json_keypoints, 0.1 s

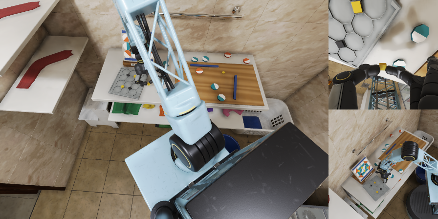R 574 -89 66, -15 -3 -99, -22 -97 6, 12, tips 0 -20 158, 30 117 163, 0 15 160, -30 117 163. Camera -5 167 854, 40 -26 -88, -55 -84 0
{"arm": {"points": [592.3, -86.2, 185.0, 577.8, -73.9, 65.5, 571.0, -104.7, 67.3], "thumb": [0.0, -19.6, 157.8], "index": [30.3, 117.1, 163.3], "middle": [0.0, 15.3, 160.2], "ring": [-30.3, 117.5, 162.6]}}

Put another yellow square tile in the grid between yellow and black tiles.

{"arm": {"points": [642.8, -50.7, 171.0, 627.6, -40.6, 51.5, 623.9, -68.3, 52.9], "thumb": [0.0, -18.3, 156.9], "index": [30.3, 118.0, 162.4], "middle": [0.0, 12.5, 158.5], "ring": [-30.3, 116.9, 162.6]}}
